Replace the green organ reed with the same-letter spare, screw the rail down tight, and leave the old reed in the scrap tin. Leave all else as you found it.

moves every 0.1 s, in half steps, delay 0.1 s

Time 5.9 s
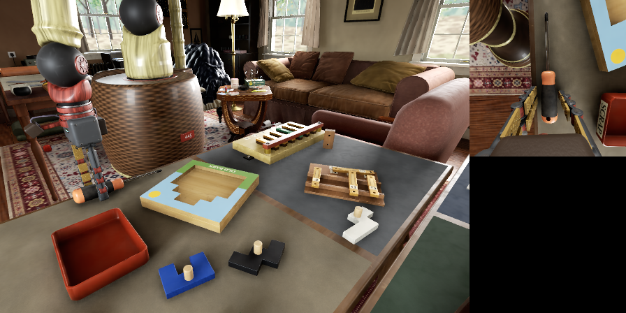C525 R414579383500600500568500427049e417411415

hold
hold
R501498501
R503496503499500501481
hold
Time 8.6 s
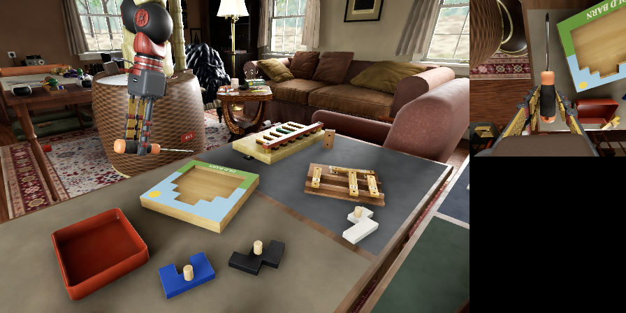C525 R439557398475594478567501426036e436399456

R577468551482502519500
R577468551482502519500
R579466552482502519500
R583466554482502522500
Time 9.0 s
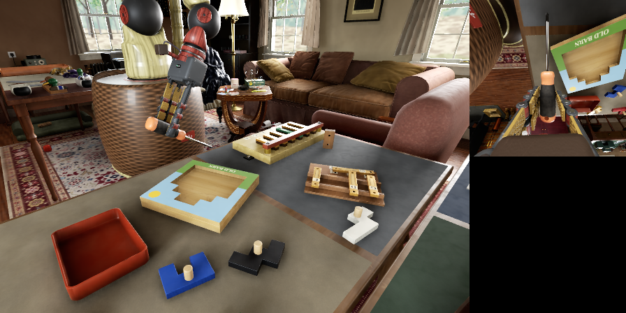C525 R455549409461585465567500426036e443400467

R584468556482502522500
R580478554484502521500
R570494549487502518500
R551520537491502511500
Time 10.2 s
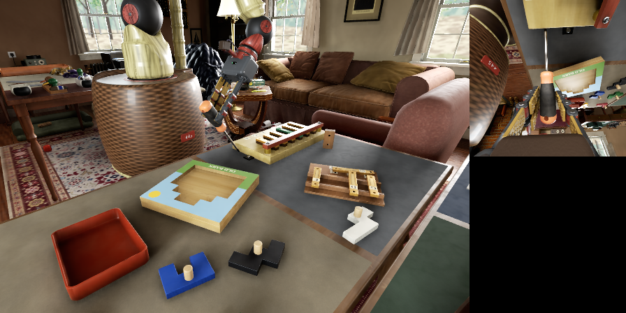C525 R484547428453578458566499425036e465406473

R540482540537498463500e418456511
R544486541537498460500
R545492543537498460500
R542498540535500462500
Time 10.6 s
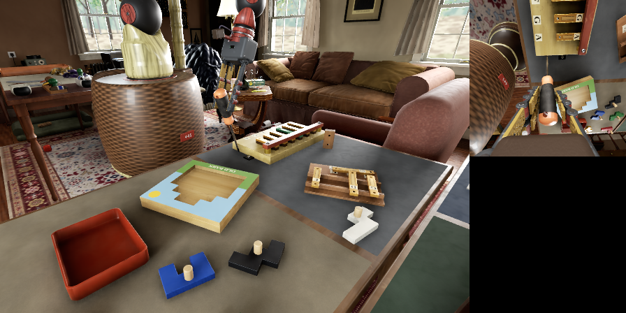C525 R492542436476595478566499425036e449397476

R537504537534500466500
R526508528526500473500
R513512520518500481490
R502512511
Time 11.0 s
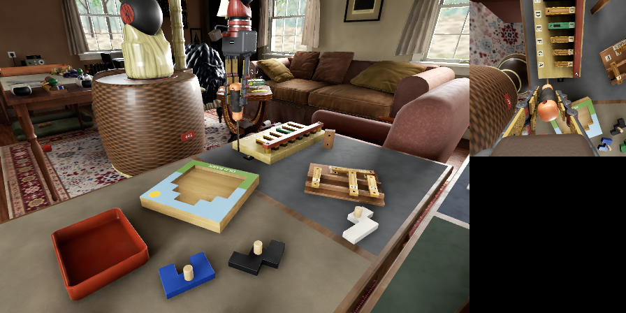C525 R500540442497600497566499425036e442393477

hold
hold
hold
hold
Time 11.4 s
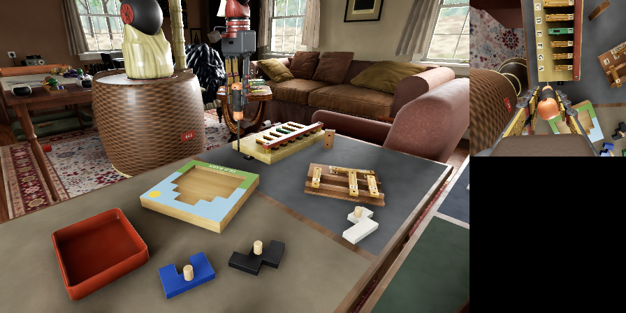C525 R500540443500600498566499425036e441392477

R493504501
R493490501
R493466501
R497440500
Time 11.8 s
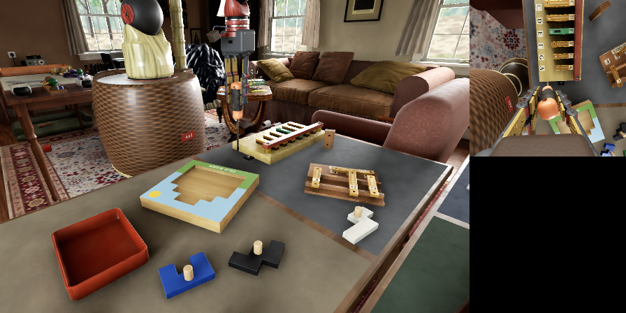C525 R500539443500600499566500425036e440392477

R500430503
R505430506
R507446507
R505464506
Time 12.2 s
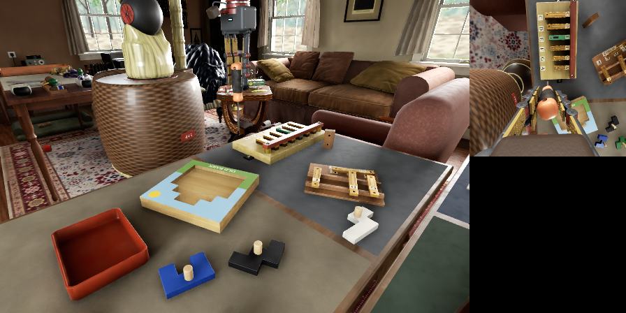C525 R501524444500600499566500425035e432388482

R500484503
hold
hold
hold
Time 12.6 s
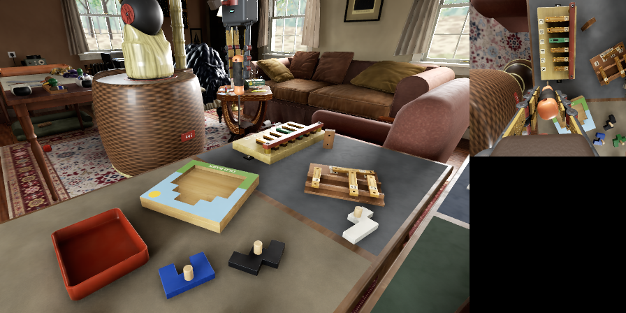C525 R501521444500600500566500425035e430387483

hold
hold
R497500497
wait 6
R499500499501514499500
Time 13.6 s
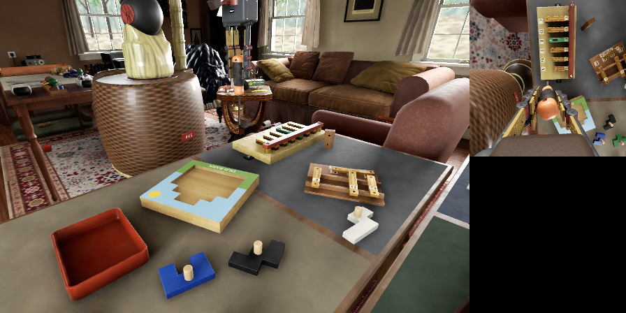C525 R501521444500600500566500425035e430387483

R500500494501532499500
R505500490500558500500
R508500488500578500500
R510498488500592500500
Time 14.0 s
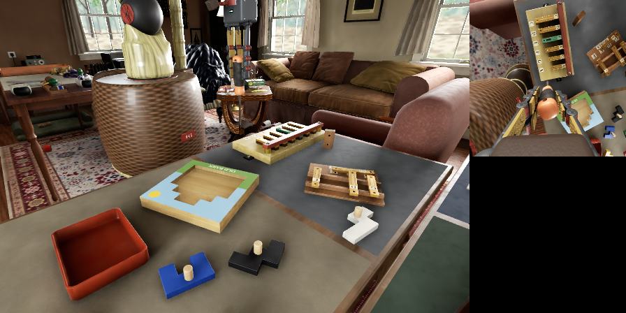C525 R502521443500600500548500412035e431387482

R509498486501600499500
R510498485501602499500
R510498485501602499500
R510498485501602501500
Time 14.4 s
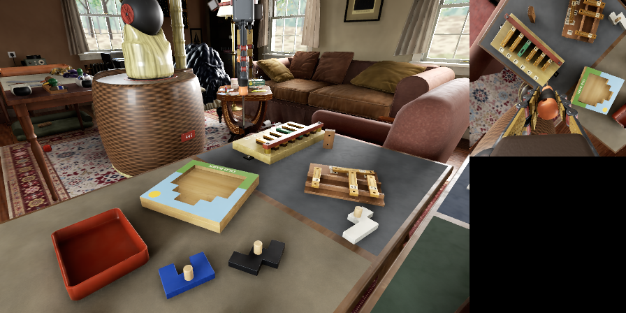C525 R505521440500600500480500402035e434387481

R509500486501602501500
R510498485501602499500
R510498485500604497500e510504493
R510498485499604499500e510504493
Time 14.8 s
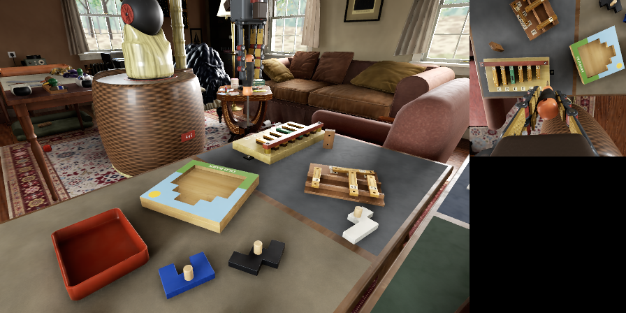C525 R508521437500600501420500440035e437387478

R510498488500602500500e513504491
R512498486501602499500e515502489
R510498485501602499500e515502489
R510498485501602499500e513502491
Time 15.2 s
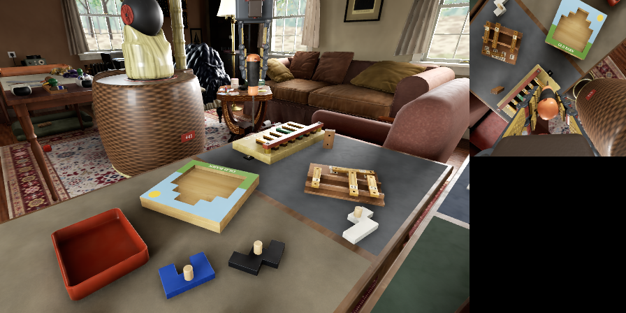C525 R510520434500600500400500510035e439387477

R510498485500602500500e513502491
R509500486500602500500e515504489
R509498486500602500500e515502489
R510496485501604499500e513502491
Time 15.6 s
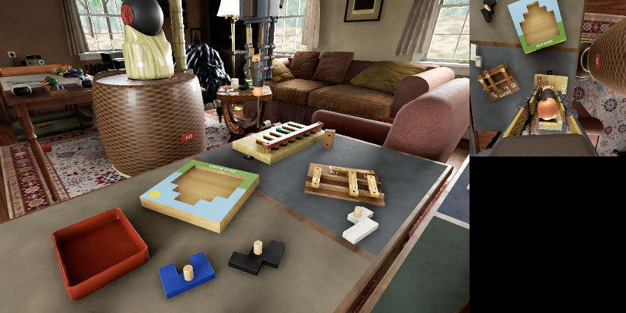C525 R513520431500600500433500574035e442388475

R509498486501602499500e515504489
R508504488500592500500e515504489
R509508489499576499500e515504489
R505510493499552499500e512508492
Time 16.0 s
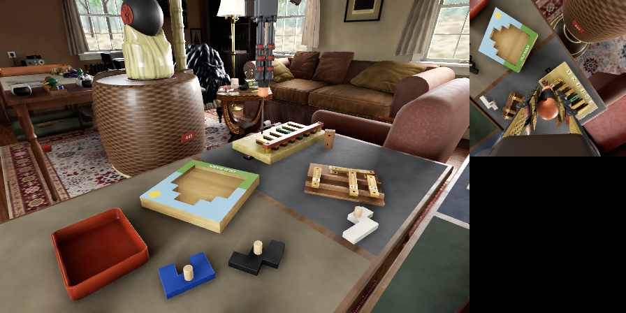C525 R516520428500600500497500600035e445389473

R500512497500530500500
hold
R497502500501504499500
hold
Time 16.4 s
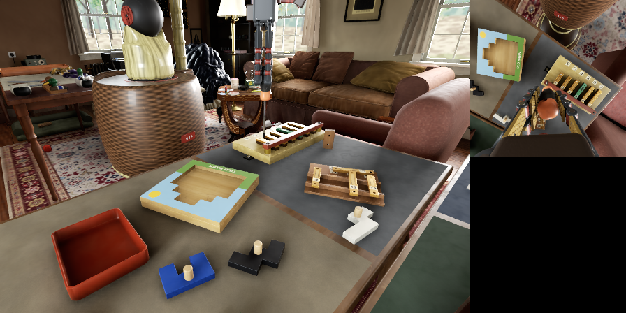C525 R517522427500600500523500597035e446390472

hold
hold
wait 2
R509504495500506500500
R517510489499510501500
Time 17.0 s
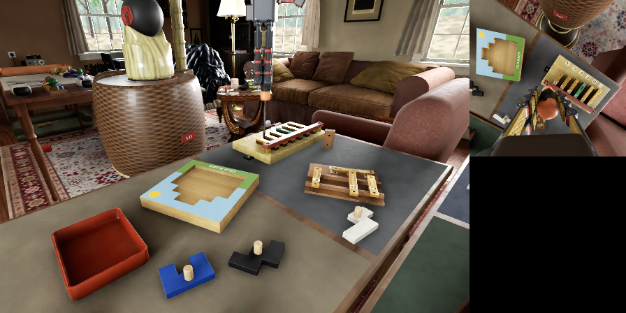C525 R517522427500600501524499597035e446390472

R516516491499508501500
R504518496
R497516500500502497500
R493514501500494497500
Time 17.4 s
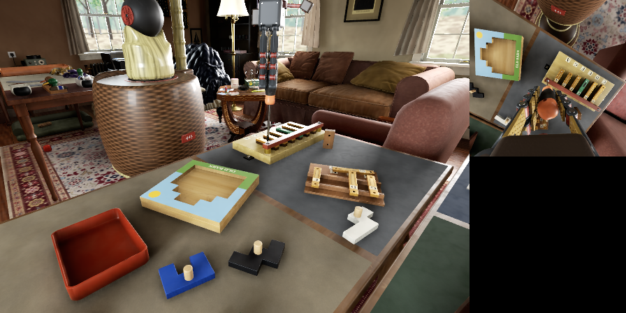C525 R520525426499600500528500596035e450391470

R493510498499452499500
R496510496499406501500
R497510494499382501500
R497510494499376501500
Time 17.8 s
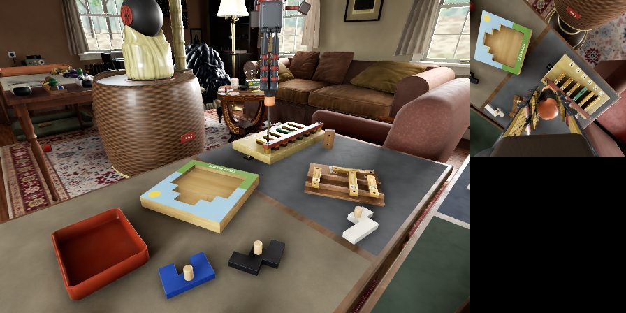C525 R520526426500600500497500600035e451391469

R496510496497376500500
R496508496497376500500
R496508496499376499500
R499508496497376500500
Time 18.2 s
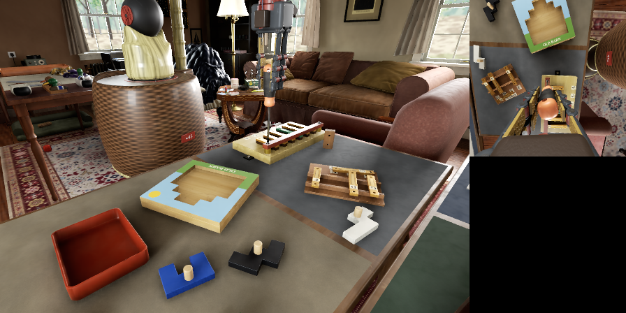C525 R520526425500600501421500562036e451391468

R502508496497376500500
R503508497497376500500
R501508499497378500500
R500508500496378498500
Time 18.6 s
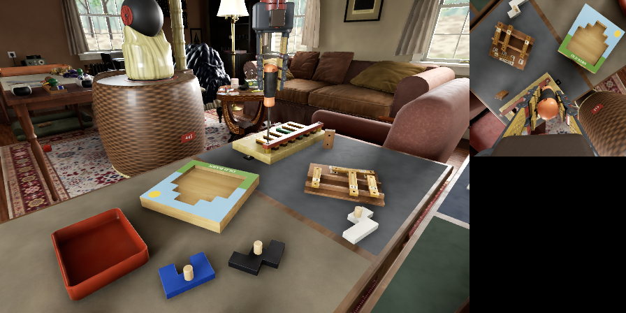C525 R521526424500600501402500479036e452391468

R500506500497376497500
R501506501497376497500
R503508503497376500500
R501508504496376498500
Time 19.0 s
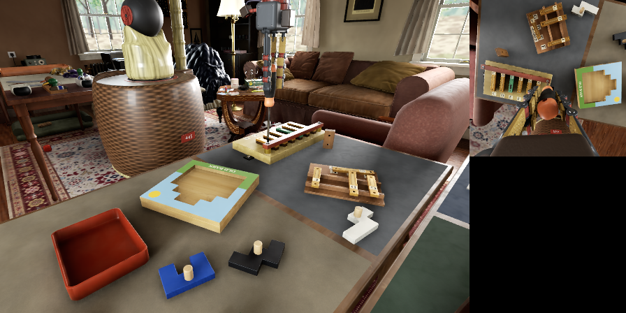C525 R521526424500600501453501412035e453391467

R498508504497376497500
R497508506497376497500
R497508506499376499500
R497508506499376499500
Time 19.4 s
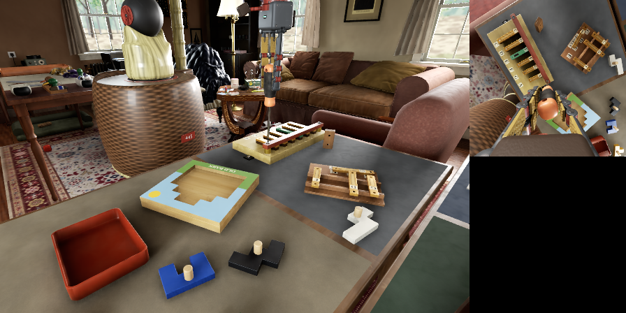C525 R522526425500600501538501408035e453391468

R496508504499376499500
R493508504499378499500
R493508504497378497500
R491508503499376499500
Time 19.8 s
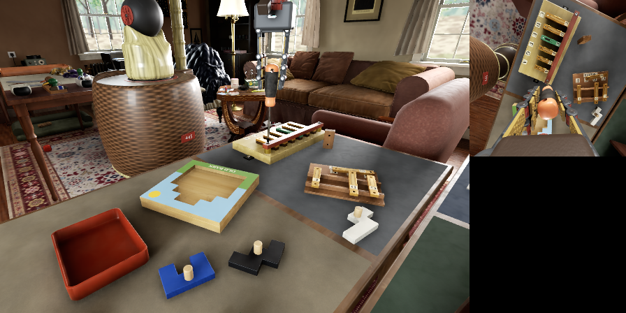C525 R522526426499600500595501470035e453391468

R491508503499376499500
R492506500499384499500
R493496501499424499500
R494486500499478499500
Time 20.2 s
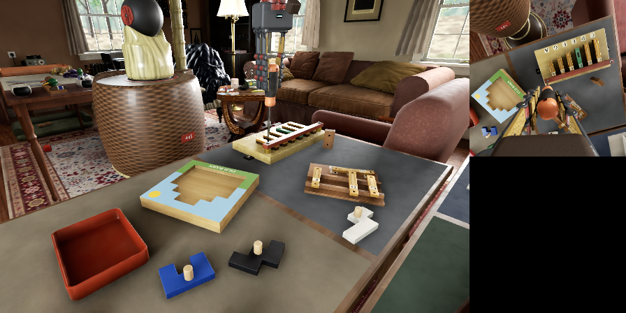C525 R521526426500600500585500553035e452390469

R499484501500544500500
R500490500501594499500
R501498499501620499500
R503500497501624499500
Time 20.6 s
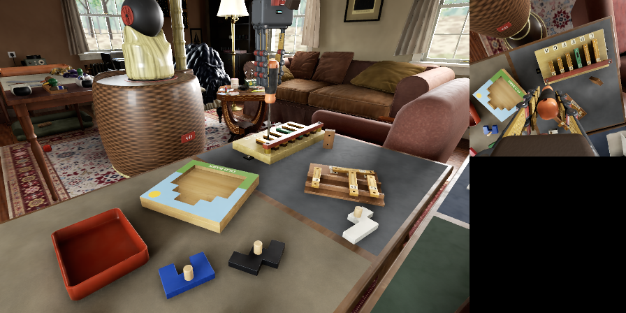C525 R521524427500600500594500534035e451389469

R503500497500624500500
R500500497500624500500
R499500496501624499500
R497498494501626499500
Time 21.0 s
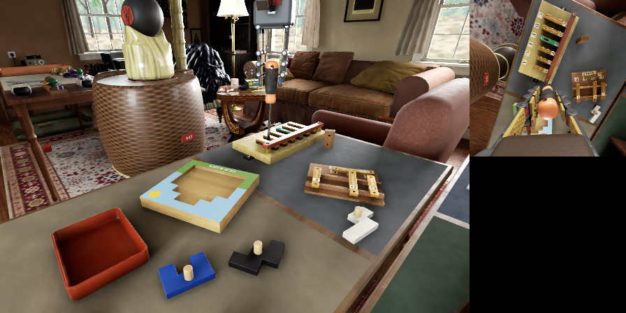C525 R522524426500600499586500449035e452389469

R497498494501626499500
R497500494501624499500
R496500496501624499500
R495500494501624501500
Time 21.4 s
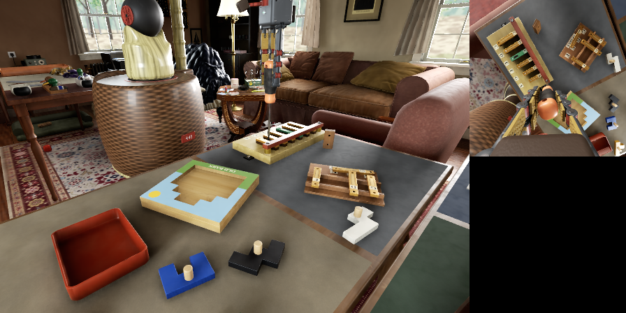C525 R522524425500600500514500401035e452389469

R493500495501626501500
R492502497501626499500
R493500498500624497500
R492500500501624499500
